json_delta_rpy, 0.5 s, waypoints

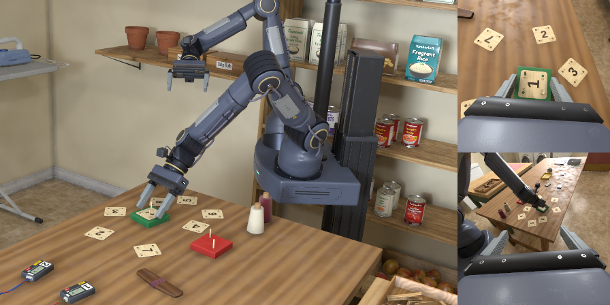R 431 -24 288, 6 89 -46, 99 -9 -5, 110. L 527 401 34, 48 45 -75, 69 -73 0, 71. Camera 469 1885 738, -10 -94 -33, -99 8 7

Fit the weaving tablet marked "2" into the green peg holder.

{"right": {"position": {"x": 0.2, "y": -0.2, "z": -0.1}, "rotation": {"roll": 0.0, "pitch": -0.1, "yaw": 0.0}}, "left": {"position": {"x": 1.6, "y": 0.1, "z": 13.5}, "rotation": {"roll": 0.0, "pitch": -0.1, "yaw": 1.5}}}
